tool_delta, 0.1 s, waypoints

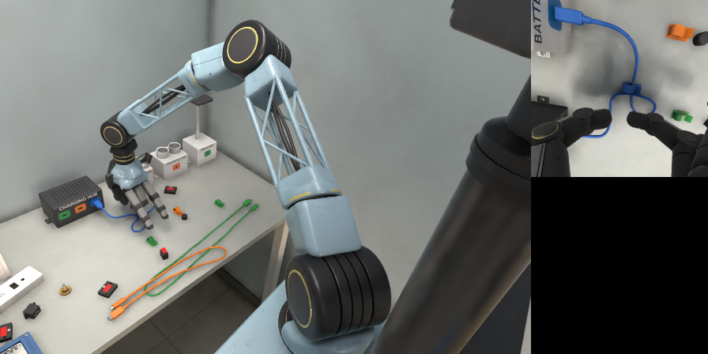R -334 821 919, 0 100 0, 83 0 -56, 20, tips 0 -23 158, 30 124 156, 0 20 160, -30 125 157. Base. Camera 879, 7 58 81, 99 -12 0

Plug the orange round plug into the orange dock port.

R481521493508502505493t500504498i500498502m500494497r500498502 B501500500
